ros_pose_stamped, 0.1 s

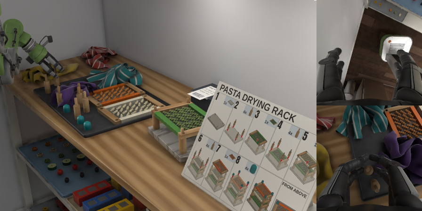R 617 109 88, 50 -36 -79, -59 -81 0, 0, tips 18 -6 146, 18 7 146, -18 16 146, -18 -20 146. L 246 438 67, 0 0 -100, 0 -100 0, 126, tips 18 74 147, 18 -74 147, -18 -74 147, -18 74 147. Base. Camera -744 -1438 803, 73 55 -41, 58 -81 -5
right_pose: {position: {x: 0.6174, y: 0.1088, z: 0.0879}, orientation: {x: 0.898, y: -0.294, z: 0.310, w: 0.100}}
right_gripper: {position: 0.0000}
right_thumb: {thumb_x: 0.0185, thumb_y: -0.0060, thumb_z: 0.1458}
right_index: {index_x: 0.0184, index_y: 0.0070, index_z: 0.1457}
right_middle: {middle_x: -0.0184, middle_y: 0.0162, middle_z: 0.1461}
right_ring: {ring_x: -0.0184, ring_y: -0.0201, ring_z: 0.1463}
left_pose: {position: {x: 0.2464, y: 0.4382, z: 0.0674}, orientation: {x: 1.000, y: 0.000, z: -0.001, w: 0.001}}
left_gripper: {position: 0.1261}
left_thumb: {thumb_x: 0.0184, thumb_y: 0.0740, thumb_z: 0.1466}
left_index: {index_x: 0.0184, index_y: -0.0741, index_z: 0.1465}
left_middle: {middle_x: -0.0184, middle_y: -0.0741, middle_z: 0.1465}
left_ring: {ring_x: -0.0184, ring_y: 0.0741, ring_z: 0.1465}
base: {forward: 0.0000, left: 0.0000, turn_left: 0.000}

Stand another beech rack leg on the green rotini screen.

right_pose: {position: {x: 0.6170, y: 0.0657, z: 0.1042}, orientation: {x: 0.898, y: -0.295, z: 0.310, w: 0.102}}
right_gripper: {position: 0.0001}
right_thumb: {thumb_x: 0.0185, thumb_y: -0.0036, thumb_z: 0.1447}
right_index: {index_x: 0.0184, index_y: 0.0036, index_z: 0.1441}
right_middle: {middle_x: -0.0184, middle_y: 0.0118, middle_z: 0.1445}
right_ring: {ring_x: -0.0184, ring_y: -0.0152, ring_z: 0.1449}
left_pose: {position: {x: 0.2462, y: 0.4379, z: 0.0676}, orientation: {x: 1.000, y: 0.000, z: -0.001, w: 0.000}}
base: {forward: -0.0002, left: -0.0001, turn_left: 0.000}
